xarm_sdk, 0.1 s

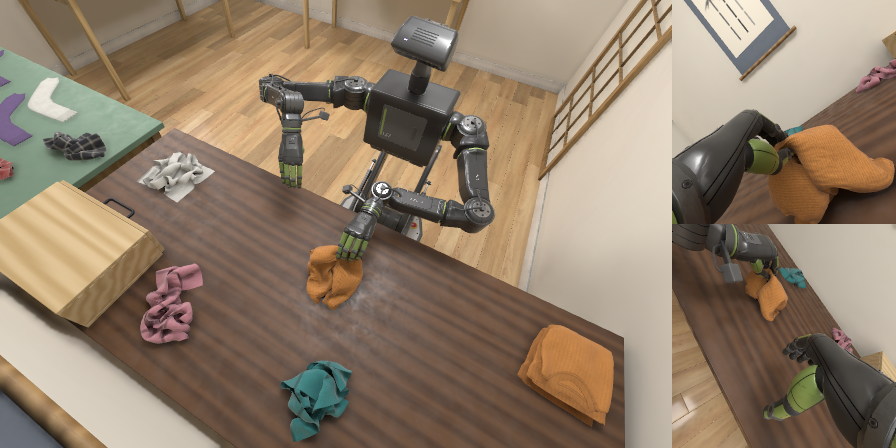R 441 -228 140, 0 0 -100, 87 50 0, 86, tips 15 -3 125, 21 97 125, 4 97 125, -12 98 121, -28 97 106. L 617 41 103, 68 0 -73, -73 1 -68, 0, tips 19 -46 122, 22 -61 128, 5 -53 125, -12 -47 122, -27 -50 110. Base. Camera 1017 191 886, -51 -23 -83, -48 88 5
right.set_servo_cartesian([440.9, -227.5, 139.7, -179.9, 0.0, 119.9])
right.set_gripper_position(760)
right.move_thumb(14.7, -3.4, 124.6)
right.move_index(21.0, 97.4, 124.9)
right.move_middle(4.1, 97.4, 124.9)
right.move_ring(-12.1, 98.2, 121.3)
right.move_little(-27.8, 96.7, 106.3)
left.set_servo_cartesian([617.3, 40.9, 102.6, -136.9, 0.1, -90.4])
left.set_gripper_position(0)
left.move_thumb(19.3, -45.8, 122.1)
left.move_index(22.3, -60.6, 127.5)
left.move_middle(5.2, -52.5, 125.3)
left.move_ring(-12.3, -47.2, 122.0)
left.move_little(-27.5, -49.8, 109.6)
base.move(0.0, 0.0, 0.0)

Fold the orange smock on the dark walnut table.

right.set_servo_cartesian([441.0, -227.5, 139.7, -179.9, 0.0, 119.9])
right.set_gripper_position(763)
right.move_thumb(14.8, -3.9, 123.8)
right.move_index(21.0, 97.6, 124.9)
right.move_middle(4.1, 97.6, 124.9)
right.move_ring(-12.0, 98.3, 121.3)
right.move_little(-28.0, 97.9, 106.1)
left.set_servo_cartesian([602.5, 41.0, 88.8, -134.7, 0.2, -90.4])
left.move_thumb(20.9, -78.3, 101.5)
left.move_index(18.8, -29.4, 113.3)
left.move_middle(4.9, -42.0, 118.9)
left.move_ring(-12.4, -47.2, 122.0)
left.move_little(-27.4, -49.7, 109.6)
